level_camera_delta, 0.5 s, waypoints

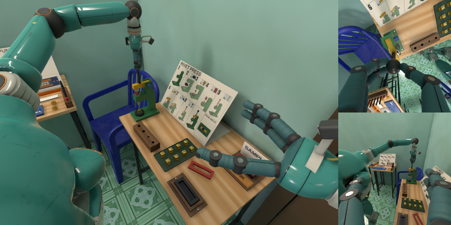R 110 217 218, -71 7 70, 70 -3 71, 126, tips 0 -75 146, 12 74 147, -12 74 147. L -152 358 795, -3 100 1, 8 1 -100, 23, tips 0 20 144, 12 -20 146, -12 -21 146. Base. Camera 670, 0 63 77, 100 0 0

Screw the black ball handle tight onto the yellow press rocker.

R500500500 L499500501499620500485t500478491i500518494m500518494 B500500500
